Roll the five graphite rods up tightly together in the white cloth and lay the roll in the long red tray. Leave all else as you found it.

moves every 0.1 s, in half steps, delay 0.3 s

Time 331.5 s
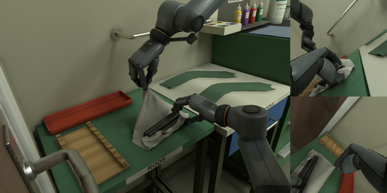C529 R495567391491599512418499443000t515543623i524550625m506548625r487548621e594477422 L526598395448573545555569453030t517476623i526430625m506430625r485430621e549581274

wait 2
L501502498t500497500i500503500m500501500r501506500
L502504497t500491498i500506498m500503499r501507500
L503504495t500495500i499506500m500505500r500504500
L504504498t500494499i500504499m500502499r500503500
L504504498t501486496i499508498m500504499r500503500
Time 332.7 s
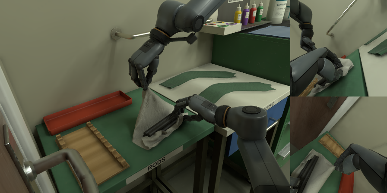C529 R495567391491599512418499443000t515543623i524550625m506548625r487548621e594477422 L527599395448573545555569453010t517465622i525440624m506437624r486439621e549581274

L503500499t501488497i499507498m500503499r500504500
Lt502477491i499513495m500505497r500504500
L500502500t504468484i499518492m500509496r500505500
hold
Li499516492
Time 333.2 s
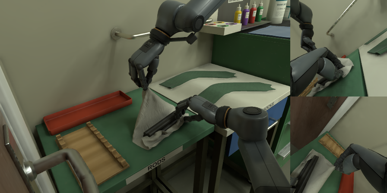C529 R495567391491599512418499443000t515543623i524550625m506548625r487548621e594477422 L527599394448573545555569453000t517459622i524446624m506443624r487444621e550581273

Li499517492m500507497
Lt505477487
Lm500507497r500501500
hold
Lt505477487
Li499518492
Lm500505498
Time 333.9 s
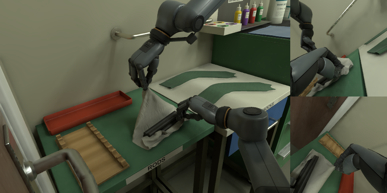C529 R495567391491599512418499443000t515543623i524550625m506548625r487548621e594477422 L527600394448573545555569453000t516453620i524446624m506445623r487448621e550581273

hold
L500494500i498519491r500501500
L500486500t505478487m500506497
L499482502
L499482502
L498482503
L498482503
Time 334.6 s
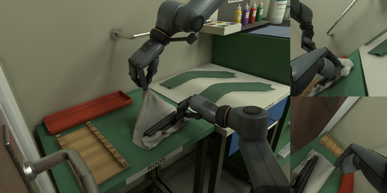C529 R495567391491599512418499443000t515543623i524550625m506548625r487548621e594477422 L527598394448573545555569453000t516451619i524446624m506448622r487449621e550581273

L496480502
L495480504
L498488503
hold
hold
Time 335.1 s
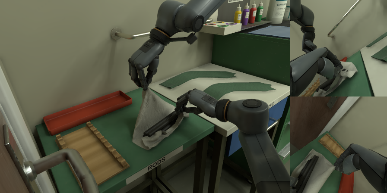C529 R495567391491599512418499443000t515543623i524550625m506548625r487548621e594477422 L526593395448573545555569453000t516451619i524446624m506448622r487450621e550581274

hold
L494496506498500496500
L489492514494500491500
L487490518492500490500e496502526
L487494520490500489500e488502528
L487500520490500489500e486500531
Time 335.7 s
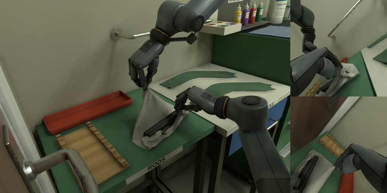C529 R495567391491599512418499443000t515543623i524550625m506548625r487548621e594477422 L525591396449574544556567452000t516451619i524446624m506448622r487450621e551581276

L487504520490500489500e486500531
L487508520489500487500e483500532
L489510522489500487500e483498532
L490512520490500489500e485498528
L492514516492500490500e483496525
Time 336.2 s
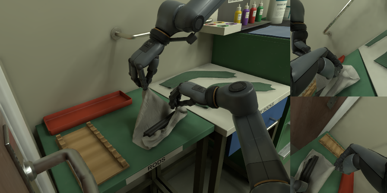C529 R495567391491599512418499443000t515543623i524550625m506548625r487548621e594477422 L522592402457583537563556446000t516451619i524446624m506448622r487450621e547581284

L494516513492500490500e482496522
L495518511493500493500e484496518
L498512508496500495500e491498511
hold
hold
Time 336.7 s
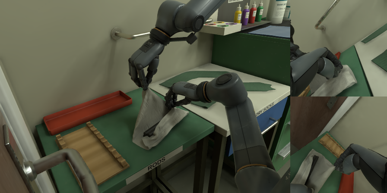C529 R495567391491599512418499443000t515543623i524550625m506548625r487548621e594477422 L520596406466589529568545442000t516451619i524446624m506448622r487450621e543580291

hold
hold
hold
L499506506497500498500e490498508
L494512513496500495500e482496517
L493514515496500495500e481494516
